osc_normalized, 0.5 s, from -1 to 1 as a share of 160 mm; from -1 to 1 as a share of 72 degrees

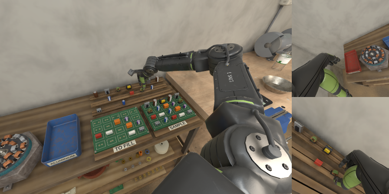R 572 -454 46, 0 0 -100, 95 -31 0, 17, tips 15 24 125, 15 69 126, 7 43 74, -10 40 66, -21 39 59. L 462 370 330, 0 0 -100, -100 0 0, 96, tips 15 12 123, 21 -106 124, 4 -106 125, -13 -107 122, -28 -104 102. Base. Head -42 43. Camera 85 -55 545, 54 -48 -69, -66 -75 0

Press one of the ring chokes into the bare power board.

[0.011, -0.017, -0.013, 0.000, 0.000, 0.000, 0.65, 0.000, 0.000, 0.000, 0.000, 0.000, 0.000, 0.000, 0.000, 0.000, 0.000, 0.000, 0.000, 0.000, 0.000, 0.000, 0.000, 0.000, 0.000, 0.000, 0.000, 0.000, -1.00, 0.000, 0.000, 0.000, 0.000, 0.000, 0.000, 0.000, 0.000, 0.000, 0.000, 0.000, 0.000, 0.000, 0.000, 0.000, 0.000, 0.000, 0.000, 0.000, 0.000]
